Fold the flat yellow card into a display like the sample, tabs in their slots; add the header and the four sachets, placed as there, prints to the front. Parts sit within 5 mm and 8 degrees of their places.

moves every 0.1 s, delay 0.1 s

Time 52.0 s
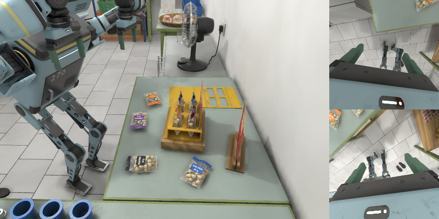C537 R413586431500600500459500409110e362558381 L451603521499600499459499409110e458567596

hold
R500498500e505504499 L500498500e502502499
R499492500e514509497 L500492500e506504496
R499484500e518508497 L500484500e507502494
R500478500500500499500e514498500 L500478500500500499500e506497493
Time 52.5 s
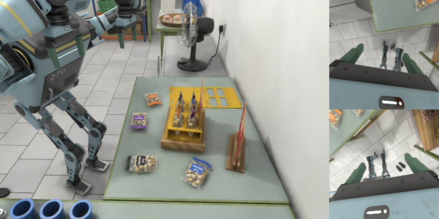C537 R412582431500600500459500409110e366561380 L451599521500600499459499409110e460568595

R500473501e506486503 L499473501e505493493
R499474501e500479503 L499474501e503490494
R499479501e498479502 L500479500e501487496
R500481500e497479502 L500481500e500486498
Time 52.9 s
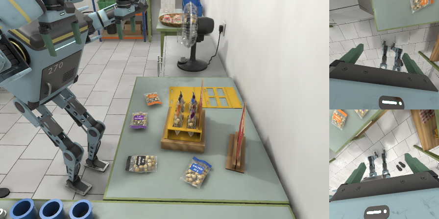C537 R412571431501600499459500409110e367553381 L451588521501600499459499409110e461564592

R500480500e497479502 L500480500e500486498
R500479500e497479502 L500479500e499485498
R500479500e497479503 L500479500e499485498
R500482500e498482502 L500482500e499487498
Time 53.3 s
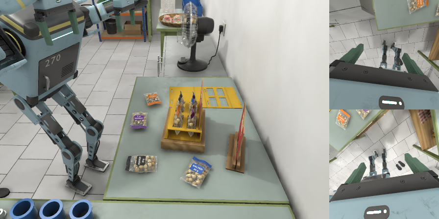C537 R412562431500600500459500409110e366544382 L451579521501600499459499409110e461557591

R500481500e498481502 L500482500e499487497
R501483499e495479502 L501483500e497487498
R502491499e495484501 L501491500e498493499
R502499499500500501500 L501499499500500501500e500501497
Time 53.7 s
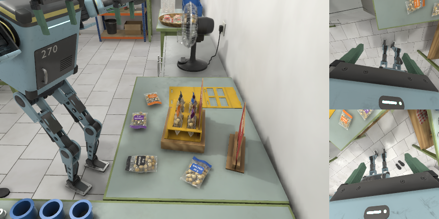C537 R412555431501600500459500409110e364536383 L451572521501600499459499409110e460552590

Le502506496
L501500500
R500498500
hold
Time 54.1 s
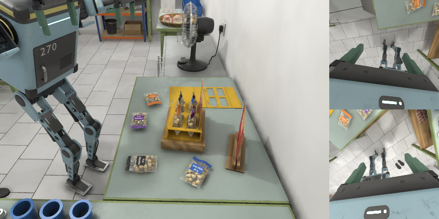C537 R413556431499600500459499409110e365536383 L451573521499600499459499409110e460554590

hold
B502499506
L500500500 B507497516
R500500500 B512494528
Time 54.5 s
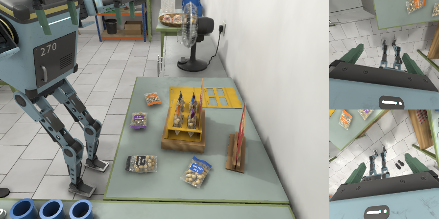C537 R415555432500600499461499408110e368536383 L452573523500600499461499408110e460554591

B516492539
B520491548
B525490557
B528488565
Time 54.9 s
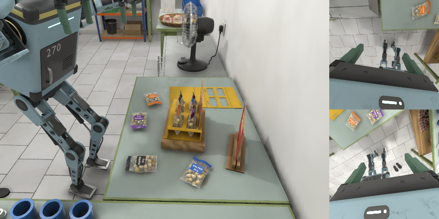C537 R432556436500600499474499403110e393536381 L456573530500600499474499403110e454554600

B530487571
B532487575
B533486578
B533486580
